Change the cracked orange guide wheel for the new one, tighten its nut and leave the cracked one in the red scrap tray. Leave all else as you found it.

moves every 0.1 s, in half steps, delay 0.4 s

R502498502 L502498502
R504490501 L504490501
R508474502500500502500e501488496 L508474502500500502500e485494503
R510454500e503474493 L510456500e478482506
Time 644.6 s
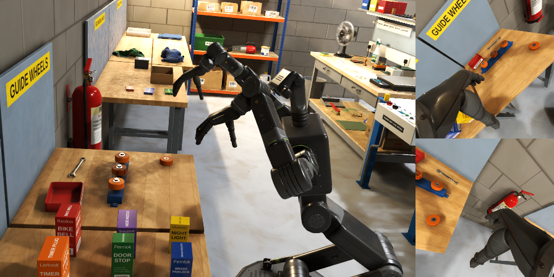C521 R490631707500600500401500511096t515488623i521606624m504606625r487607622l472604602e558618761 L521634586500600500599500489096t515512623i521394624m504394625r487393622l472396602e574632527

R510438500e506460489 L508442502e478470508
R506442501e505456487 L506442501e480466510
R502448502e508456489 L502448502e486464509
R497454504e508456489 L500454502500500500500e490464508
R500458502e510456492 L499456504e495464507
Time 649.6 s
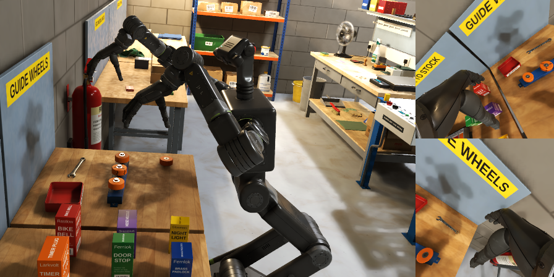C521 R410608665500600500401500489096t515488623i521606624m504606625r487607622l472604602e469597729 L467611553501600500599499511096t515512623i521394624m504394625r487393622l472396602e534609508

hold
hold
hold
R503498503 Lm500501500
L501498503i498500500m500515500r500508501l500501501
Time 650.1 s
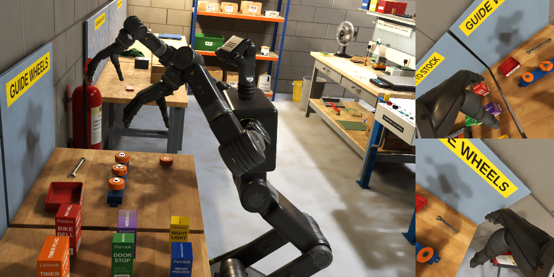C521 R410609665500600500401500489096t515488623i521606624m504606625r487607622l472604602e469597728 L467611553501600500599499511096t515512623i521394624m504394625r487393622l472396602e534609509

Li496500500m500547485r500538496l502520507
Li495500500m501556465r502563471l505552499
Li496500500m502544453r502555450l507563472
Lm502519463r502529451l505544452
Lr501506471l502515459
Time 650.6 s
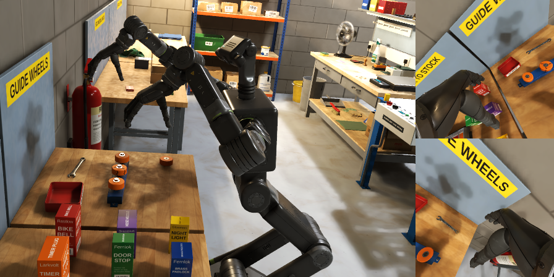C521 R411608665500600500401500489096t515488623i521606624m504606625r487607622l472604602e469597728 L467611553501600500599499511096t515512623i520394624m504402625r487398622l472397603e534609509

Ll500500480
Lm500500498r501499497
Rm500499500 Lm500500499r500500498l501500498
Ri498500500m500485500r500492501l500499501
Ri496500500m500453485r500462496l502480507
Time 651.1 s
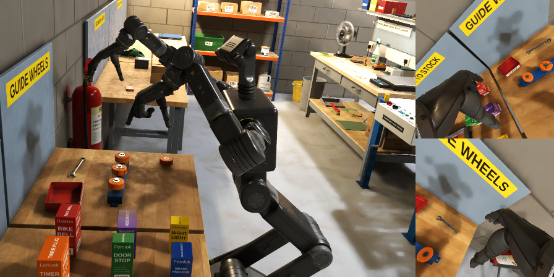C521 R411608665500600500401500489096t515488623i521606624m504606625r487607622l472604602e469597729 L467611553501600500599499511072t515512623i515395624m506456576r490460568l478462563e534609509

Ri495500500m501444465r502437471l505448499
Ri496500500m502456453r502445450l507437472
Rm502481463r502471450l505456452
Rr501494471l502485459
Rl500500480
Rr501501497
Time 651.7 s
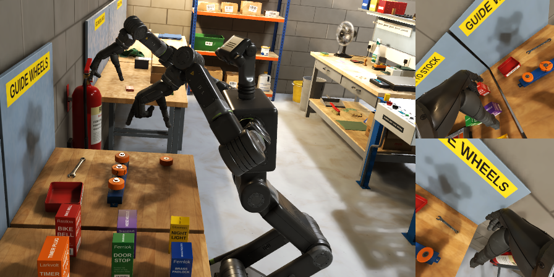C521 R411608665500600500401500489081t515488623i518606624m504563612r487569617l473582609e469597729 L467611553501600500599499511072t515512623i515395624m506456574r490460566l479461560e534609509

R501500503m500500499l501500498
R503506503495500496500
R507520505488502493500
R509536508480504487500
R514552513473506482500
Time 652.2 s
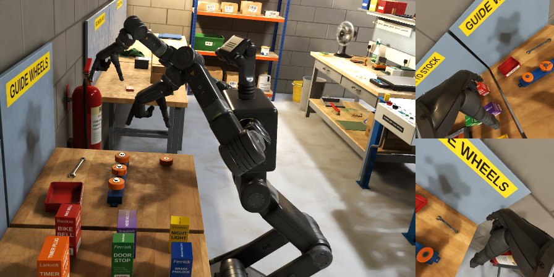C521 R411608665500600500401500489072t515488623i515605624m506544575r490540567l478539561e469597729 L467611553501600500599499511072t515512623i515395624m506456574r490460566l479461560e534609509

R520564515466508474500
R529572519459512469500
R538576523455516463500e517584562
R547578527451520457500
R556576531448524453500
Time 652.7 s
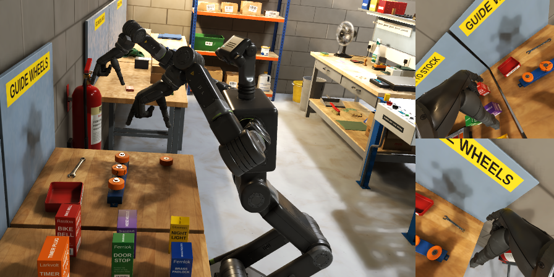C521 R412615665508599488401507491072t515488623i515605624m506544574r491541566l479539560e469603733 L467611553501600500599499511072t515512623i515395624m506456574r490460566l479461560e534609509

R565570537450530450500e557582575
R572562540453532447500e568578574
R576552540455536443500e580568572 L502498501
R580546542458538442500e587554566
R581534540464538443500e596538564
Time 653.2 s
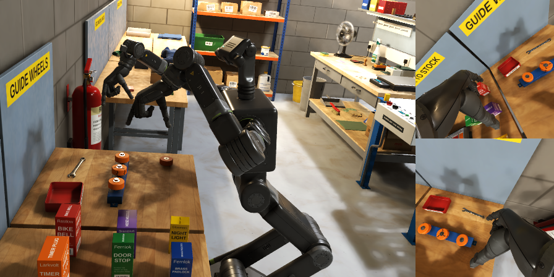C521 R422633669533580450407536497072t515488623i515605624m506544574r491541566l479539560e475622749 L467611553501600500599499511072t515512623i515395624m506456574r490460566l479461560e534609509

R582526536468536442500e596520555
R580520531475536443500e595506548
R576516525479534443500e588492539
R568510519484530447500e579482530
R562508512489526451500e568476523
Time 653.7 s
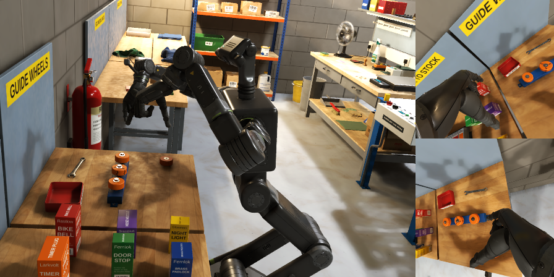C521 R441645678539537416434575502072t515488623i515605624m506544574r491541566l479539560e494637766 L467611553501600500599499511072t515512623i515395624m506456574r490460566l479461560e534609509

R555506509492524457500e560472518
R546504505495520463500
R536502503496516470500
R527500499497510477500
R518500499498506484500
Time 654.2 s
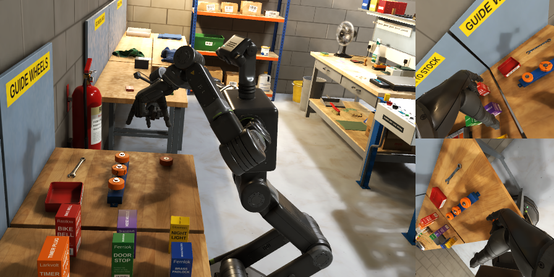C521 R458647683523507403475597501072t515488623i515605624m506544574r491541566l479539560e516635776 L467611553500600500599500511072t515512623i515395624m506456574r490460566l479461560e534608509

R509500500
hold
hold
Ri500497501 L499500502i500503501
Rt500506501i500489501 L492506509t500494501i500511501
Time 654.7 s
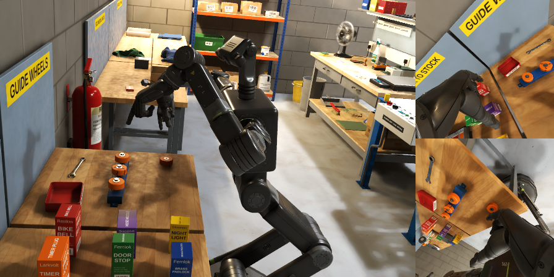C521 R466648683511500401499600500072t515488623i515605624m506544574r491541566l479539560e524629778 L467611553500600500599500511072t515512623i515395624m506456574r490460566l479461560e534609509

Rt500511501i500484501 L480514520502500501500t500489501i500516499
Rt500512501i500486500 L463528539t500488501i500514496
Rt500513500i500488500 L447540555504500500500t500489500i500512489
Rt500513500i500487500 L434550571504500500500t500490494i501512484
Rt500513500i500487500 L425556581505500502500t500488486i501511487
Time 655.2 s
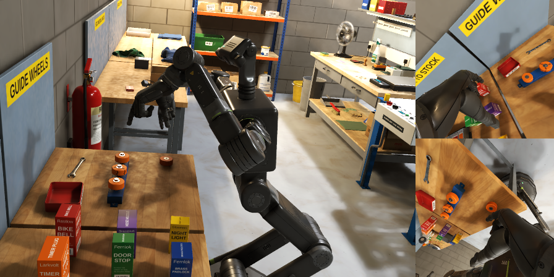C521 R467648683511500401500600500065t515491624i515598625m506544574r491541566l479539560e525629778 L466612554500600500599500511065t515509624i515402625m506456574r490460566l479461560e533609509

Rt500513500i500488500 L421560585505500502500t501488483i501510493e429488532
Rt500511500i500495500 L421560585505500502500t501490487i501509498
Rt500510500i500496500 L421560585505498502500t501489494i500505500
Rt500501500i500497500 L423560586505498502500t500495499i500501499
Rt501509498i501486497m500500498r499500498l500501498 L423560586505500502500t500494498i501507498m500500498r500499498l500499498
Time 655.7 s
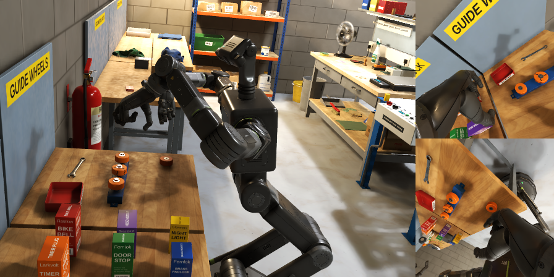C521 R466648683511500401500600500035t515511624i515577625m506544574r491541566l479539560e525629778 L451623570500600503599500510034t516489616i516424608m506456574r490460566l479461560e522607513

Rt500502500i499498500m500499500r499500500l500501500 L421560585505500502500t500498499i500501500m500501500r500499500l500499500e421508561
Rt500507499i500495499m500500499r500500499 L422560584505500502500i500501501m500500501e427510562
Rt500515497i501489497m500500498r500500498l500500498 L422560584507500503500t500499500i500499501m500500501r500500501l500500501
Rt499500500i500501500m500500501r500500501l500499500 L422558584t500495499i501506498m500500498r500500499l500500499
Rt500496501i499507502 L420560583505498502500t500499500i500499500m500499500r500501500l500501500
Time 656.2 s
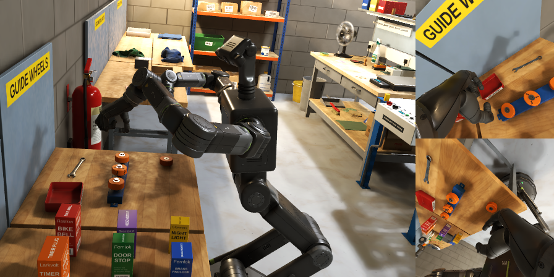C521 R466648683511500401500600500017t516523624i516565624m506544573r490541565l479539559e525629778 L432638591499600507599500511018t517478606i517433606m506456573r490460565l479461559e502606524

Rm500500502r500500502 L419560585505498502500t501499501m500500501
L422560584507498505500i499496501m500500501r500500501e444530587
L422558584507500505500
L425558581
L432562571505502502500
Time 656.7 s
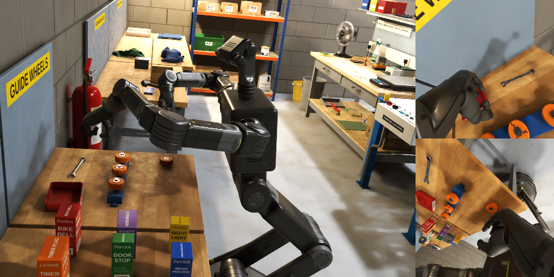C521 R466648684511500401500600500014t515526624i515567625m506543574r490540566l478539559e525629778 L412653612499599512599500511014t517474606i518434607m506456573r490460565l478461559e484611541

L444564558504504502500
L460568537504506502500
L476568520501510503500e491540531
L489568504501512503500e498536510
L498560499501512503500e499532502
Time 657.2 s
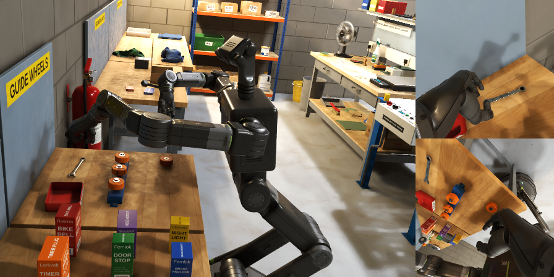C521 R466648684511500401500600500018t515524624i515570626m506543574r490540566l478539559e525629778 L394669632498599516600501510016t518475607i517431607m506457574r490460566l478461560e472620564

L501542498501508503500
L502530496500506500500
L501512498
L501504498
hold
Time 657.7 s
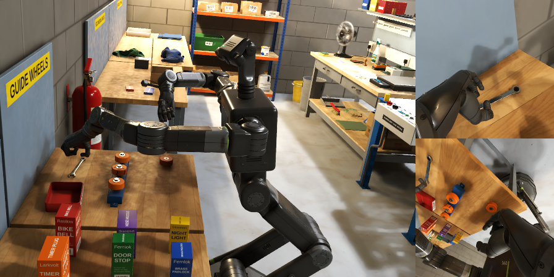C521 R466648684511500401500600500018t515524624i515570626m506543574r490540566l478539559e525629778 L389685637498599517600501501016t518475607i517431607m506457574r490460566l478461560e469630571

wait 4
R504496495 L503494497
L504494495
hold
hold
hold
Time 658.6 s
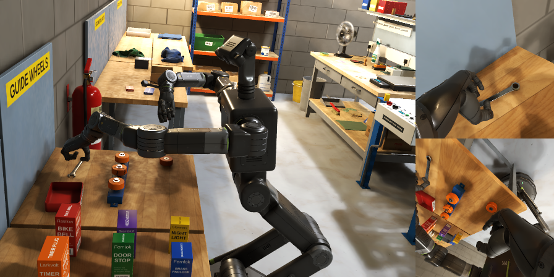C521 R466648684511500401500600500018t515524624i515570626m506543574r490540566l478539559e525629778 L389688637499599517600501499016t518475607i517431607m506457574r490460566l478461560e470632571

L502506501
L501516503501500503500
L500528504
L503534503502502501500
L503532503
L502524501
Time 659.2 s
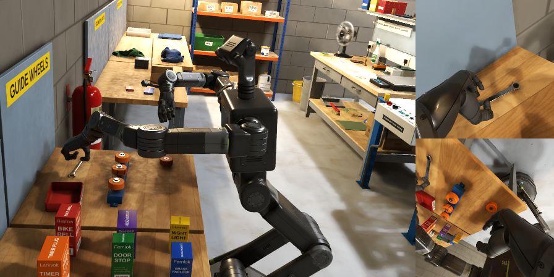C521 R466648683511500401500600500018t515524624i515570626m506543574r490540566l478539559e525629778 L390688636499599517600501499016t518475607i517431607m506457574r490460566l478461560e470632570

L501516498
L501510498
hold
hold
L503498499
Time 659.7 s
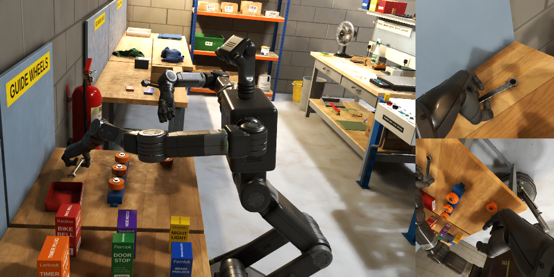C521 R466648683511500401500600500018t515524624i515570626m506543574r490540566l478539559e525629778 L389696638498598518600502498016t518475607i517431607m506457574r490460566l478461560e470637572

hold
hold
hold
hold
L501500498
hold
L503500499t499500499
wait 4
Lt500498501i500503500
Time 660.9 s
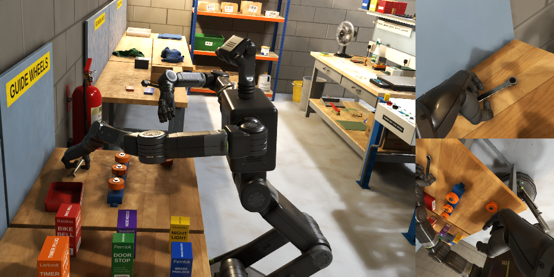C521 R466648683511500401500600500018t515524624i515570626m506543574r490540566l478539559e525629778 L389698638498598518600502498016t517474606i517431607m506457574r490460566l478461560e470638572

L502496496t500496501i500505500
hold
Lt500496500i500505500
Li500505500
hold
Lt500498500i500505500
Lt500497500i500505500
Li500505500
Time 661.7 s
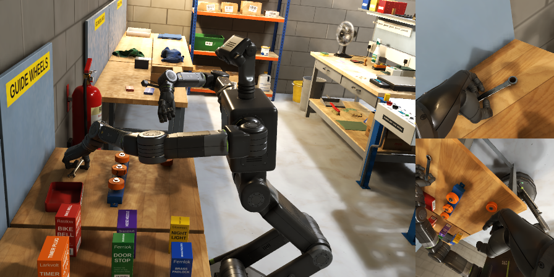C521 R466648683511500401500600500018t515524624i515570626m506543574r490540566l478539559e525629778 L389698637499598518600502498010t517471606i518436608m506457574r490460566l478461560e470638572

Lt500497500i500505500
Lt500500499i500502498
Lt501497498i501503497m500500497r500500497l501499498
hold
Lt501496499i501504499m500500497r500500497l501499497
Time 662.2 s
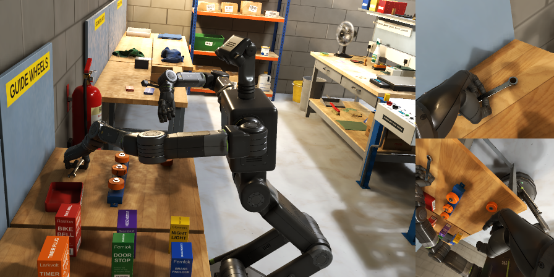C521 R466648683511500401500600500018t515524624i515570626m506543574r490540566l478539559e525629778 L389698637498598518600502498003t517467606i518442608m506457574r490460566l478461560e470638572

L503492499t500497499m500500497r500500497
L503488499m500500497r500500497l500500498
L503482499m500500497r500500497l500500498
L501478498
L501476498i500504497m500500497r500499497l500499498
L501476498e497482501
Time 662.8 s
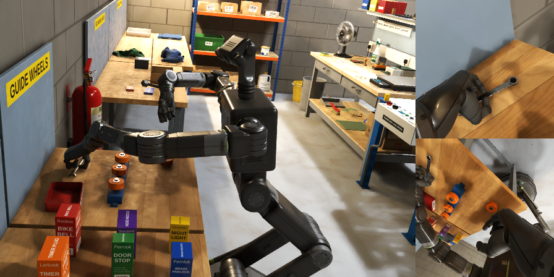C521 R466648683511500401500600500018t515524624i515570626m506543574r490540566l478539559e525629778 L389697637498598518600502498002t518466606i519443608m506457570r490460563l479460557e470638572

L503470497
L505458498i501504498m500499498r500499499l500499498
L508446497500504500500
L514438497500508500500
L522434494500512500500
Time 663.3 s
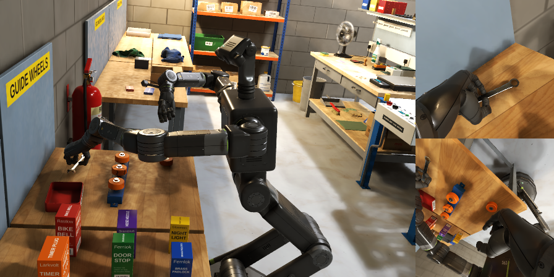C521 R466648683511500401500600500018t515524624i515570626m506543574r490540566l478539559e525629778 L389693637498598518600502498002t517467607i519444608m506457566r490459559l478459554e470636571

L531432494500516500500
L544440489500524500500e513468455
L558454488500532500500e516476448
L574470485500538500500e524488434
R502498496 L585482485500544500500e529500430
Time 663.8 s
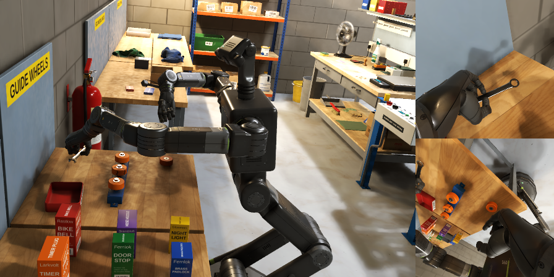C521 R466648683511500401500600500018t515524624i515570626m506543574r490540566l478539559e525629778 L392681637499598518600502494002t517467607i519444608m506456564r490458558l478458552e470629568

R503502488500498500500 L590490483500548500500e530504432
R502510475500496500500 L593494482501550498500e530508437
R502520455500490500500 L593494482501550498500e529510443
R504528436502486501500 L593494482500550500500t501496497i500503499e529512449
R505536419502482501500 L592494484500550500500e529512454
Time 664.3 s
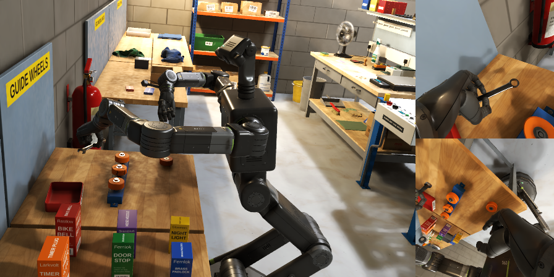C521 R466648683511500401500600500018t515524624i515570626m506543574r490540566l478539559e525629778 L406671634503598517595503468002t517467607i519444608m506456564r490458558l478458552e475625554

R507542409500480500500 L595494483501550498500e529512458
R507544405500478500500e408586442 L595494483499550497500
R507542405500478500500 L593494482501550498500
R506540411503480499500 L590496485500548500500
R503534423502484501500 L581494485500544500500
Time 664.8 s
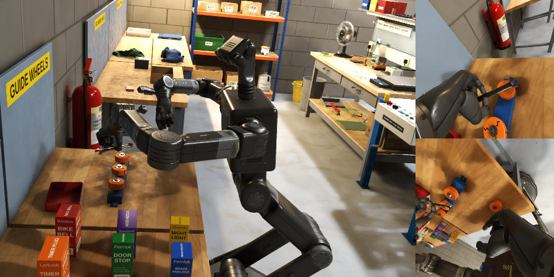C521 R467654672520500402500600500018t515524624i515570626m506543574r490540566l478539559e512640774 L429670631509599514573503432002t518467607i519444608m506456564r490458558l478458552e483627540

R505526443502488501500 L564494489498534499500
R503516462500492500500 L543496492499522497500
R504506482 L523498497501512498500
L509498500
hold
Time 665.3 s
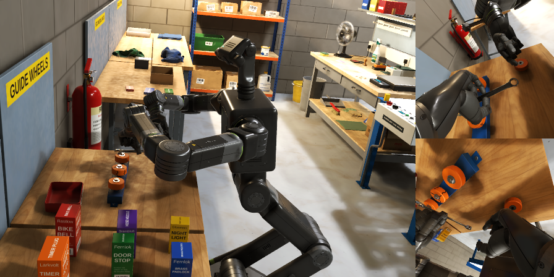C521 R469664650537500407500600500018t515524624i515570626m506543574r490540566l478539559e492658759 L451669627514599509541503409002t518466607i518443608m506456564r490458558l478458552e489630532

hold
hold
hold
hold
R500500500 L502500501
